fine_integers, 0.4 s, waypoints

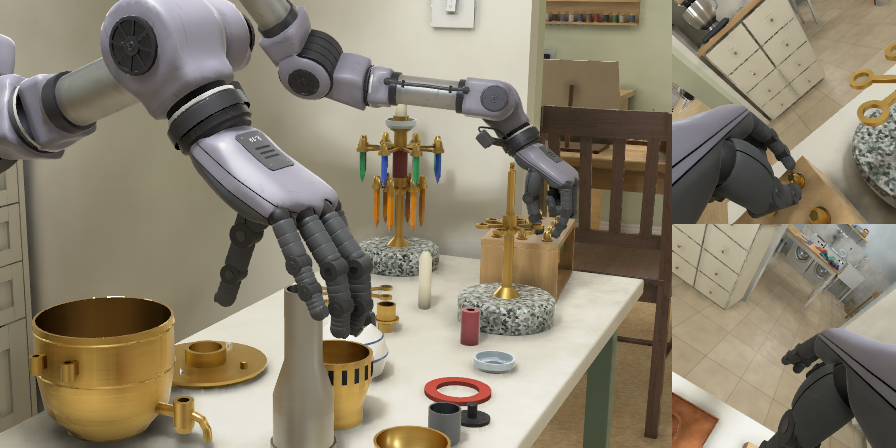R 600 -440 270, 0 0 -100, 100 0 0, 96, tips 15 -12 123, 26 105 124, 5 106 125, -16 106 122, -40 102 103. L 518 548 125, -1 0 -100, -100 6 1, 6, tips 15 -32 125, 22 -62 126, 5 -44 74, -11 -40 66, -27 -38 60. Base. Camera 989 -1107 506, -45 86 -22, 88 47 1
59998,-44028,27039,22210,22207,-11,9600,1501,-1203,12307,2592,10540,12444,500,10632,12533,-1610,10617,12175,-3972,10201,10319,51833,54813,12455,21546,-22820,-72,610,1518,-3178,12480,2178,-6208,12583,500,-4368,7442,-1131,-4024,6618,-2710,-3788,5955,0,0,0

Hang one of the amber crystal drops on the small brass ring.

59999,-44013,27031,22212,22212,-5,9600,1499,-1201,12307,2591,10539,12445,500,10631,12533,-1610,10615,12175,-3972,10200,10320,51823,54807,11848,21562,-22829,-92,0,1519,-3942,12480,2160,-5422,12585,500,-4350,7507,-1134,-4032,6619,-2713,-3795,5956,3,0,1
